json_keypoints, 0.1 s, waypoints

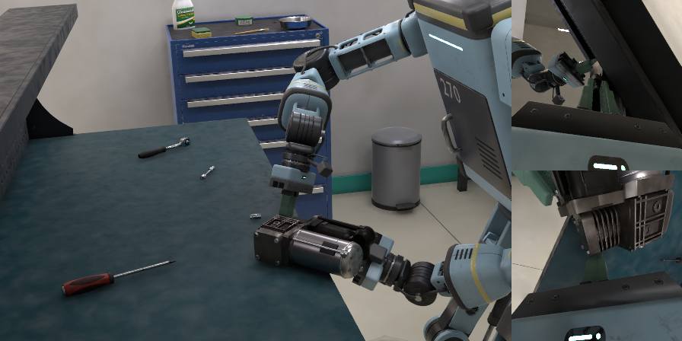R 473 -55 37, 30 29 -91, 62 66 42, 0. L 380 -2 5, 83 -41 37, 55 68 -48, 14. Base. Camera 712 1391 697, -12 -93 -34, -99 14 -5
{"right": {"points": [436.6, -89.7, 146.1, 466.9, -61.2, 33.1, 479.3, -48.0, 41.6]}, "left": {"points": [280.4, 46.9, -39.3, 389.7, 9.6, -2.7, 371.2, -13.4, 13.5]}, "base": [0.0, 0.0, 0.000]}

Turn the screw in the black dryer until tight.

{"right": {"points": [436.8, -90.2, 146.0, 466.8, -60.8, 33.1, 479.2, -47.7, 41.6]}, "left": {"points": [278.7, 45.1, -38.6, 387.4, 2.2, -6.6, 370.1, -8.1, 20.4]}, "base": [0.2, 0.1, 0.000]}
